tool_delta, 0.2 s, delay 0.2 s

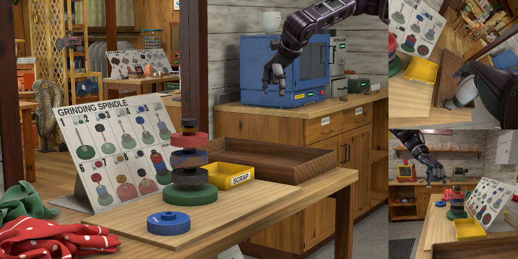R 217 175 1606, 0 100 -1, -47 0 88, 39, tips 13 4 105, 13 75 105, 5 37 63, -8 34 56, -18 33 50. Base. Camera 1325, 0 17 99, 100 2 0

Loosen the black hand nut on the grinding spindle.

R500499499500500500499t500500500i500499500m500500500r500500500l500500500 B540542481
